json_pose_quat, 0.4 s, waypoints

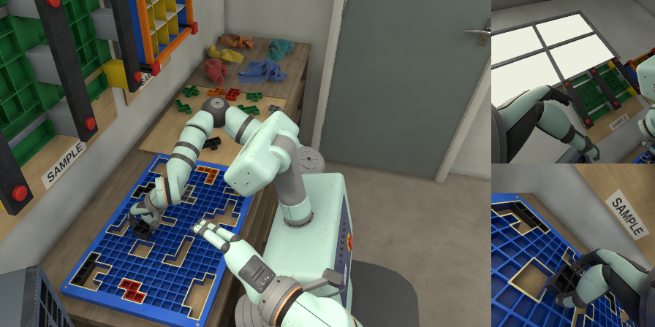R 541 -26 76, 0 -1 -100, 99 -11 0, 45, tips 13 11 105, 18 68 105, 4 69 105. L 197 266 474, 66 -48 -58, -63 7 -77, 81, tips 13 10 103, 18 -89 104, 3 -90 105. Base. Camera 69 606 954, 20 -73 -65, -96 -27 2
{"right": {"position": [0.541, -0.026, 0.076], "rotation": [0.004, 0.746, 0.666, -0.002], "gripper": 0.045, "thumb": [0.013, 0.011, 0.105], "index": [0.018, 0.068, 0.105], "middle": [0.004, 0.069, 0.105]}, "left": {"position": [0.197, 0.266, 0.474], "rotation": [0.138, -0.522, 0.719, -0.437], "gripper": 0.081, "thumb": [0.013, 0.010, 0.103], "index": [0.018, -0.089, 0.104], "middle": [0.003, -0.090, 0.105]}, "base": [0.000, 0.000, 0.000]}

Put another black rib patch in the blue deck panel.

{"right": {"position": [0.533, 0.017, 0.064], "rotation": [0.001, 0.707, 0.707, 0.001], "gripper": 0.031, "thumb": [0.014, 0.027, 0.102], "index": [0.018, 0.058, 0.104], "middle": [0.004, 0.062, 0.104]}, "left": {"position": [0.197, 0.265, 0.474]}}
